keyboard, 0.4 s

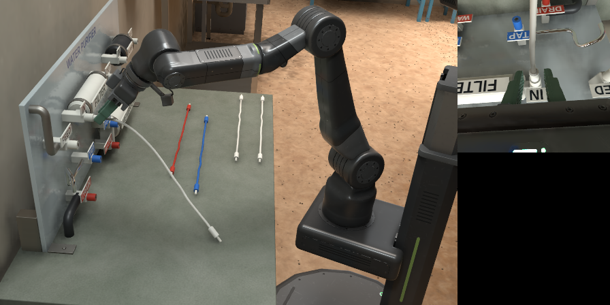R -273 626 1191, -65 76 3, -5 0 -100, 30. Base. Camera 890, 2 52 86, 100 -5 0

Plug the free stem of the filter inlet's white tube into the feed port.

> d31 r23 s9 i1 q5 l2
